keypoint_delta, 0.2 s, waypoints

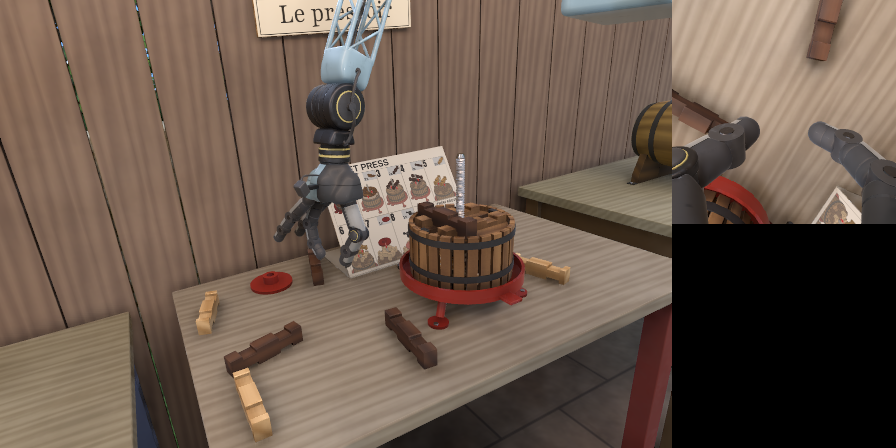R -39 343 781, -11 99 -10, -75 -2 66, 43, tips 0 -34 176, 30 124 157, 0 32 178, -30 124 157. Camera 525, -3 34 94, 100 9 0

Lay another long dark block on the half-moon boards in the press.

R474532497462490465465489480t500500500i500500500m500500500r500500501
